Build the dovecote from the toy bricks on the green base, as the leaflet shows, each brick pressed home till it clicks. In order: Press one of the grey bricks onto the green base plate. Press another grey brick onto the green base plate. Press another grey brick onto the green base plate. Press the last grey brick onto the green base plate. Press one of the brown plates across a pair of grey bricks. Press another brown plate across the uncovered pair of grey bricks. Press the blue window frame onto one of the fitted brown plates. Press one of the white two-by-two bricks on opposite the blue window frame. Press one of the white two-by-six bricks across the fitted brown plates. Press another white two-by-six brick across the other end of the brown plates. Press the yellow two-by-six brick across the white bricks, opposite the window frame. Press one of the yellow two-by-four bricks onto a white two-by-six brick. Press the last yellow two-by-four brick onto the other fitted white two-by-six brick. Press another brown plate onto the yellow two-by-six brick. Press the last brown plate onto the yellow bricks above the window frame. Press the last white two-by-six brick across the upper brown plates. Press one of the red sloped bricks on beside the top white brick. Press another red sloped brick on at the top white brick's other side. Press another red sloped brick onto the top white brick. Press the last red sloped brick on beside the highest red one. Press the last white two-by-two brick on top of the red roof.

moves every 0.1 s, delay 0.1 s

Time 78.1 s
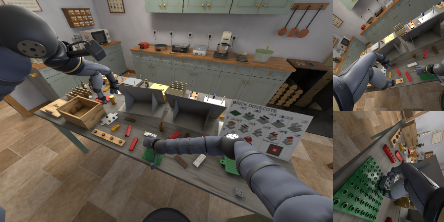C544 R476673347516587546406499534033t516520624i522568625m506569625r490543556l478542551e565600303 L449559330500600500486500401043t515482625i524424625m506424626r490460567l479461559e379551283 E500543

R500482500t499498500i502507500r500499505l501498506
R500486499i502501500m501502500r500499503l501498505
Rt500501500r500501504l500500502
Rt500501500r500501503l500500502
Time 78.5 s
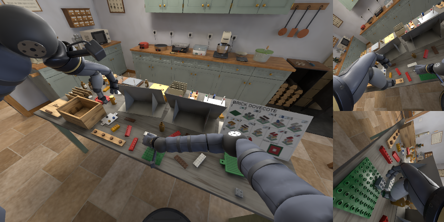C544 R476668347516587546406499534043t515517624i524576625m506575625r490541561l479539556e566597304 L449559330500600500486500401043t515482625i524424625m506424626r490460567l479461559e379551283 E500543

Rr500501503
Rr500499501
Rt515506500i501511500m500505501r500499501
R500500500t541527493i502533496m500521503r500496516l501498507
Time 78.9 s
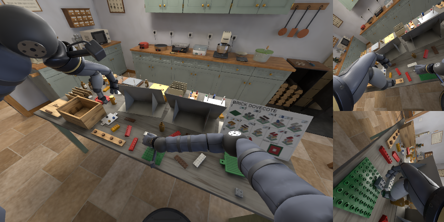C544 R476668347516587546406499534042t516518624i524576625m507575625r490541564l478539558e566597304 L449559330500600500486500401043t515482625i524424625m506424626r490460567l479461559e379551283 E500543

Rt551549477i502555482m499554494r496522548l497507531
Rt536563461i501550477m498560485r492574550l488541545
Rt500563455i501534477m498547480r492605513l478576524
Rt487540471r496581485l484571499
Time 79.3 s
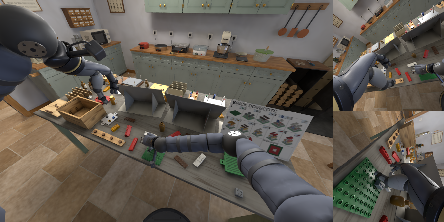C544 R476668347516588546406499534045t572574596i526634607m505634618r484585621l470560601e566597304 L449559330500600500486500401043t515482625i524424625m506424626r490460567l479461559e379551283 E500543

Rt491516487i500503497m499510491r501527487l494535489
Rt497500501i496488511m499498501r501502498l499510493
Rt498486510i490459526m499457518r501478513l500495503
Rt488473513i491429526m500411503r504431510l506463511
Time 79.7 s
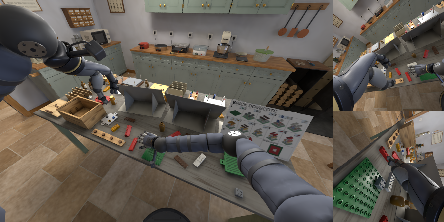C544 R476668347516587546406499534028t560601576i526639603m504648608r483638605l459614593e566597304 L449560330500600500486500401043t515482625i524424625m506424626r490460567l479461559e379551283 E500543

Rt477461508i496421512m502407465r506407476l516430493
Rt469458496i499449501m503443454r506429451l517434465
Rt477470493i501477497r503472457l506463459
Rt487483494i500495499m501497491l505492473
